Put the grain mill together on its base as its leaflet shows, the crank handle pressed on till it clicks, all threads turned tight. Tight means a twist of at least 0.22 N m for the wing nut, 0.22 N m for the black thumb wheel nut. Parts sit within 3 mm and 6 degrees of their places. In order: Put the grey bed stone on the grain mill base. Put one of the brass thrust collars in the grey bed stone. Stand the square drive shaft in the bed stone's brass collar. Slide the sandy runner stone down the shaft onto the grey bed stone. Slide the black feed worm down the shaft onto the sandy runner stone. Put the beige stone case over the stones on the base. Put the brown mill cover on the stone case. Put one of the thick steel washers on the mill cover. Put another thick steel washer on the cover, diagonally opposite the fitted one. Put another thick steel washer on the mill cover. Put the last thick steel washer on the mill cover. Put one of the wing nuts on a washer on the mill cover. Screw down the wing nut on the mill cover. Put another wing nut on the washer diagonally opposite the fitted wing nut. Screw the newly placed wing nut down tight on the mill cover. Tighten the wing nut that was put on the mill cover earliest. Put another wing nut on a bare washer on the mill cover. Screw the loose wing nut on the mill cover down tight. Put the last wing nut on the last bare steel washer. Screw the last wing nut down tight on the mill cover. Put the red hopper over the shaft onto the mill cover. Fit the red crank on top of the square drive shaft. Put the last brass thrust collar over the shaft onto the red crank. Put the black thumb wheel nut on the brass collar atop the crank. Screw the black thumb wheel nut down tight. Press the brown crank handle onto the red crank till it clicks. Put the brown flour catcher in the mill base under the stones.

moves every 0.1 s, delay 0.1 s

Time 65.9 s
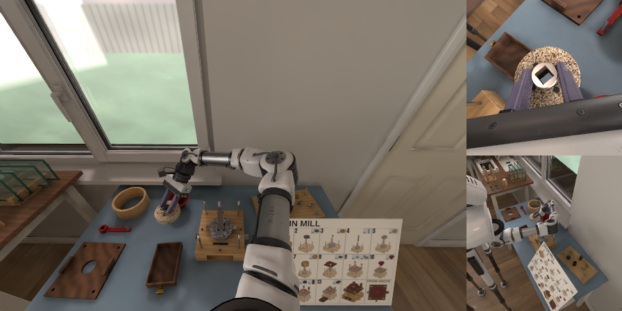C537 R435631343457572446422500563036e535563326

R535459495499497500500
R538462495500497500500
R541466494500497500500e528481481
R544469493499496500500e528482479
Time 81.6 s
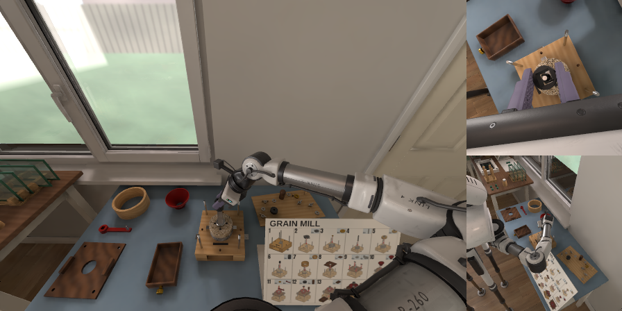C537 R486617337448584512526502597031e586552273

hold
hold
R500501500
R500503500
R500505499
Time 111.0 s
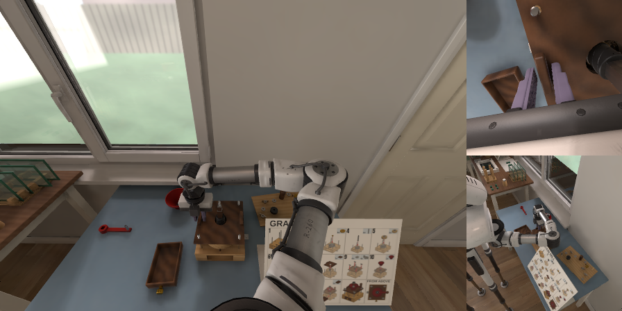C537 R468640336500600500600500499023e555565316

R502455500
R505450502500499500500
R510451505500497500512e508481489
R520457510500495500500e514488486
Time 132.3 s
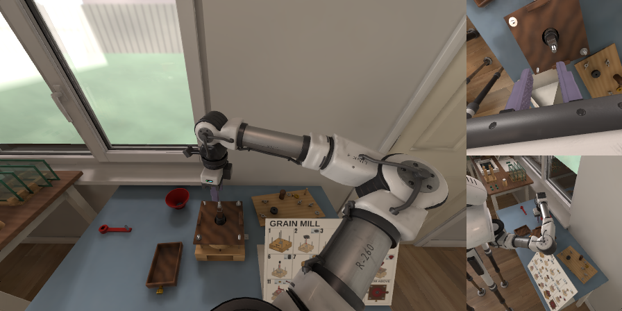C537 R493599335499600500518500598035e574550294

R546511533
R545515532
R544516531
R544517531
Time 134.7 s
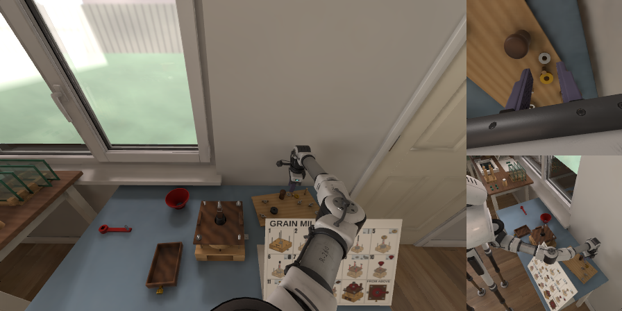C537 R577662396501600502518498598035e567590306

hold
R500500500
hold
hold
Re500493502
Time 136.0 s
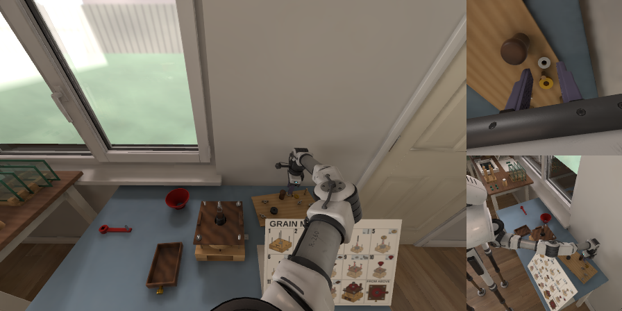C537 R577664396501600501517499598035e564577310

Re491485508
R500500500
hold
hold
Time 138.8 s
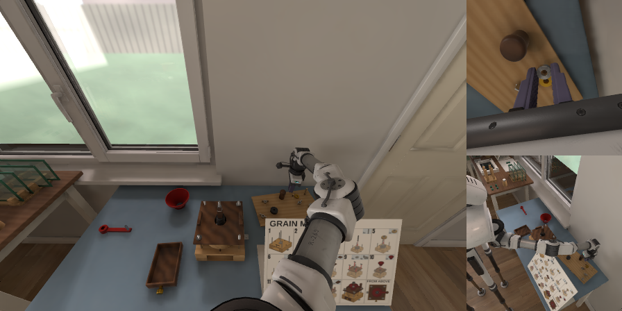C537 R578658395501600502518498598019e566570308

R488451487
R482456481
R475465474
R470473468e512467472
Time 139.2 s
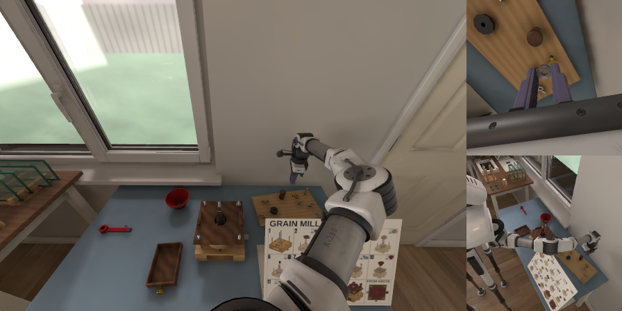C537 R572638389501600502519498598019e571554299

R466482464e515479471
R465489463e519494470
R464493462e519501472
R463495462e518506474
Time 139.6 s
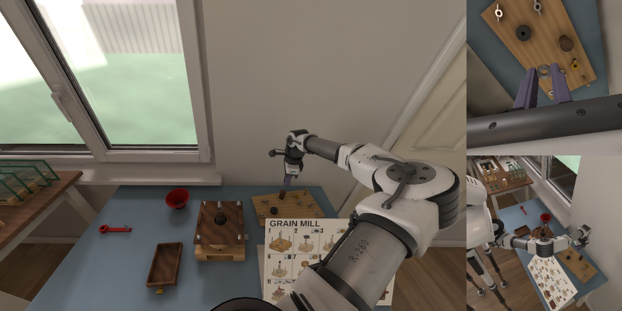C537 R558631374501600501519499598019e578548287

R463494462e514503477
R463495462e512504479
R463495461e509500482
R463495461e508504485
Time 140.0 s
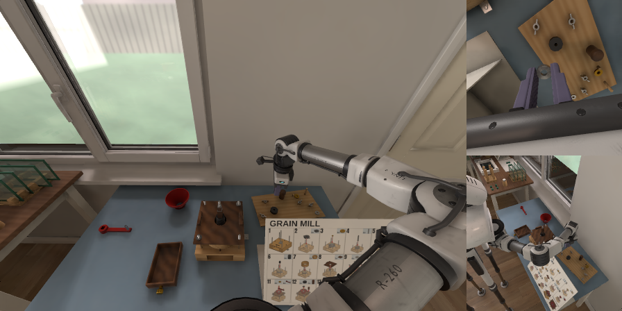C537 R542629357500600501519499598019e583549278

R464494462e508506487
R463495462e505502490
R463494462e502496492
R463494462e503506496
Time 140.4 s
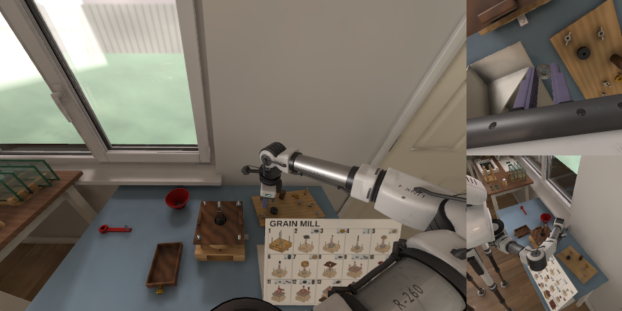C537 R527627340500600500519500598019e585549273

R464494462e503508499
R465497463
R468507466
R473517472
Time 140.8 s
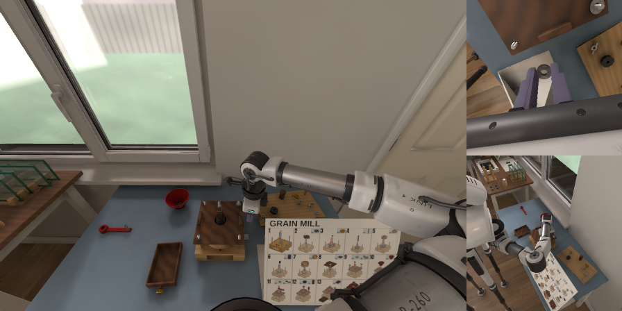C537 R512625324500600500519500598019e585550274

R483521483
R493519493
R499511499
R500504500
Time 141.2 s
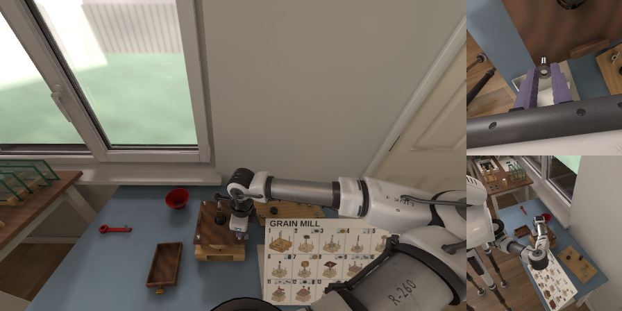C537 R506633318500600499519501598019e584552277

hold
hold
R500501500
R500504500
R500506500
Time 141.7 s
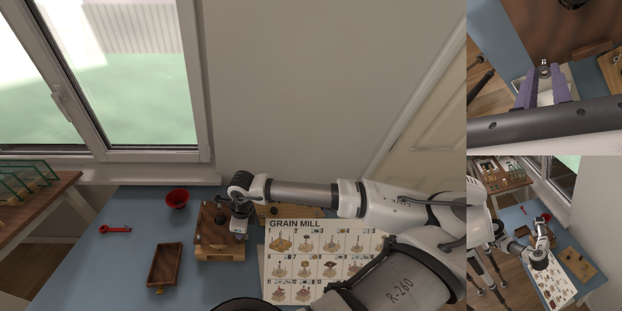C537 R506634318500600499519501598019e584552278

R500506500
R500505500
R500506500
R499506500
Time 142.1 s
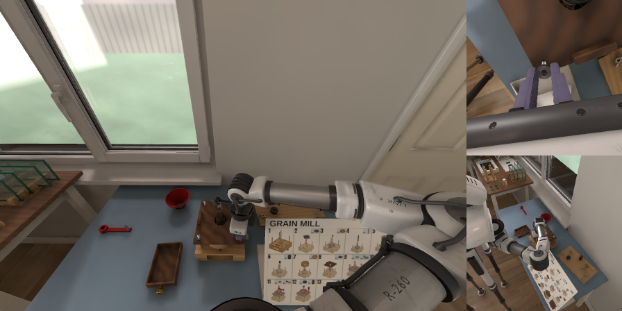C537 R506637318499600499518501598019e584554278

R499506500
R500505500
R500506500
R500506500
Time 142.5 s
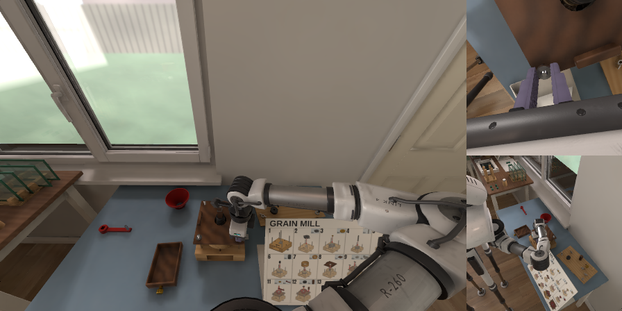C537 R506639318499600499518501598019e584555279

R500506500
R500506500
R500506500
R500505500
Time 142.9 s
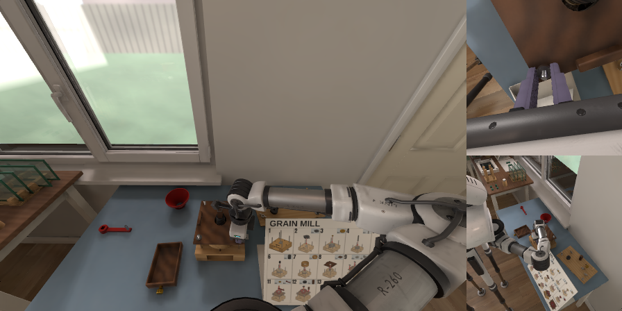C537 R506642318500600499519501598019e584556280

R500503500
R500500500
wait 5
R500500500500500500510
hold
hold
hold
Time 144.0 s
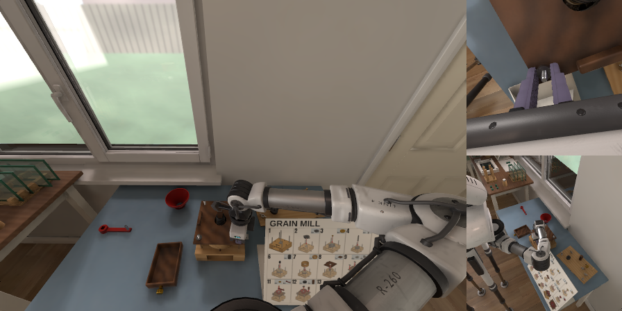C537 R506642318500600499519501598019e584557280

hold
hold
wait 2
R500490500
R500478500
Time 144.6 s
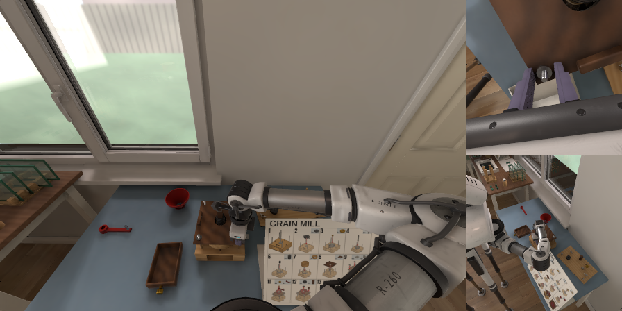C537 R506642318499600499519501598029e584556280

R501464500
R502454500
R504448502e501482483
R508447504500501500500e505498485
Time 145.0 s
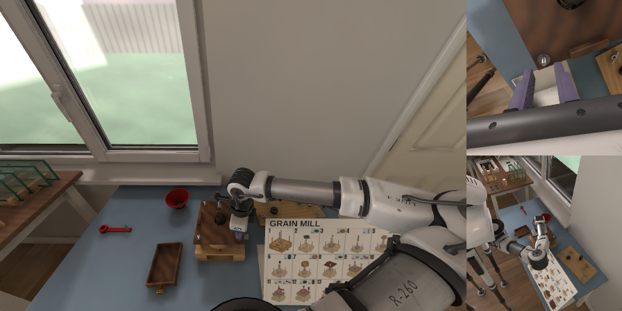C537 R507626318500600500519500598029e584548274

R516450508500503500500e506502484
R525457512499504500506
R536472517499506500500
R544489521500507500500
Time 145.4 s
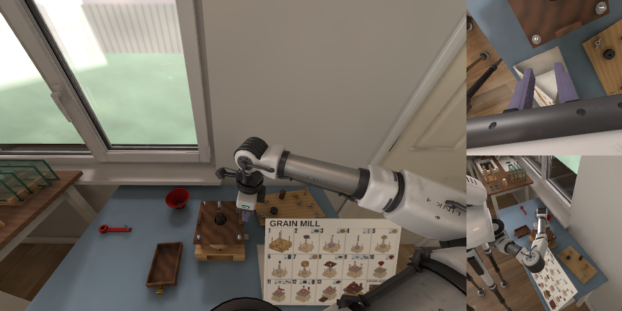C537 R514606322499600500522501597029e587547266

R547506522500507500500
R546517522500507500500
R544525521500507499500
R543530520500507499500
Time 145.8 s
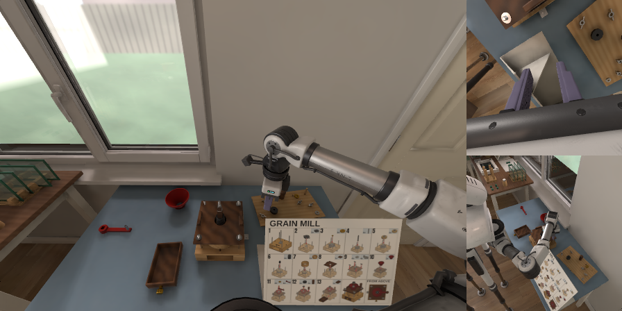C537 R533609332499600500532501595035e590553260

R542532519500506499500
R541532520501506500500
R540532520501506500500
R541532519500506499500
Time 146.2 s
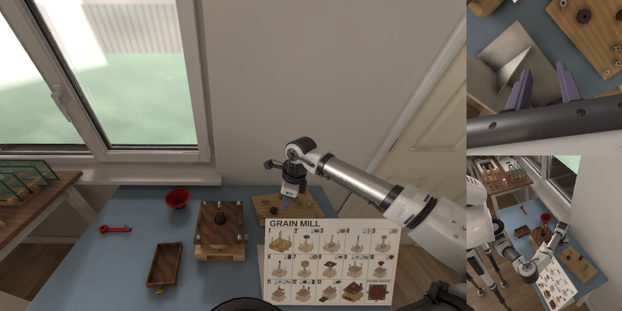C537 R551622340499600500541500591035e592561259

R541532519500506499500
R540532520501506499500
R540532520501506499500
R541532519500507500500
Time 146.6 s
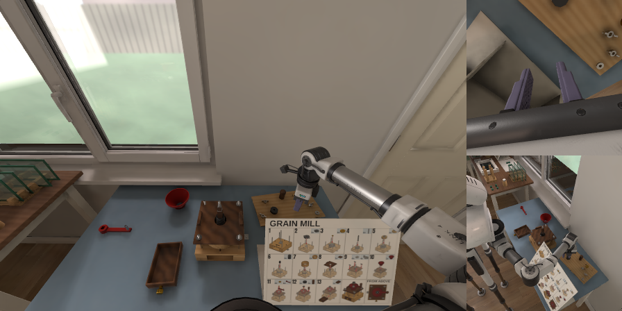C537 R568635348500600500549500587035e592569262

R541532520500507500500
R540533520501506499500
R540532520501506499500
R540532520501506499500
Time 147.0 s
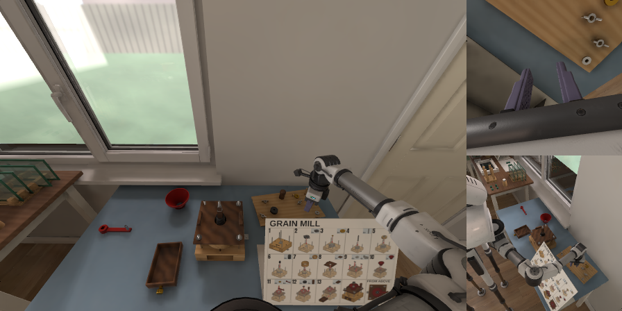C537 R585649357500600500556500583035e591577268

R539531519500506499500
R537529518501506499500
R529523515501504500500
R519516510501503500500
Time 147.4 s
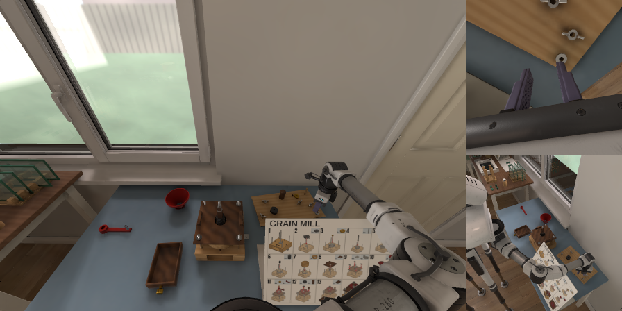C537 R601661364500600501563499577035e588585277

R509508506
hold
R500500501500500499500
R500499500
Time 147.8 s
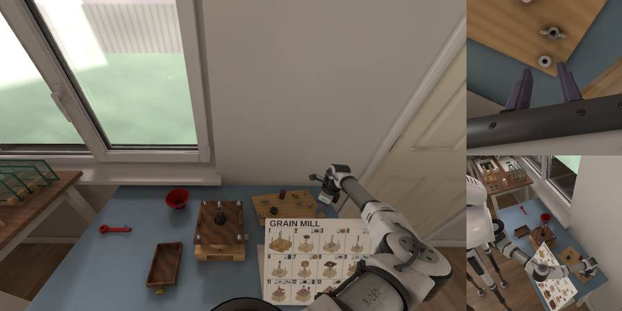C537 R605664366500600501565499576035e587586279

hold
R500500500e500490504
Re499479507
R499500501e497471509
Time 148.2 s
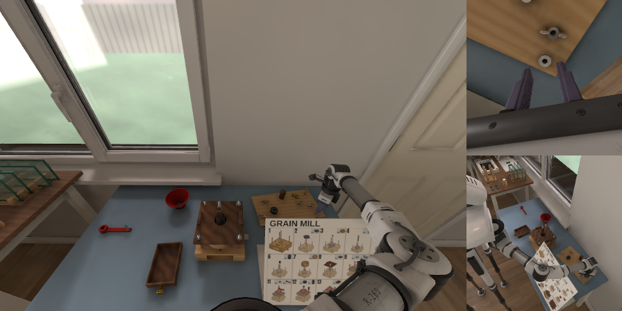C537 R605663366501600501565499576035e586581280

hold
Re493471513
R499501500e491470516
R500498501500499500500e489471516
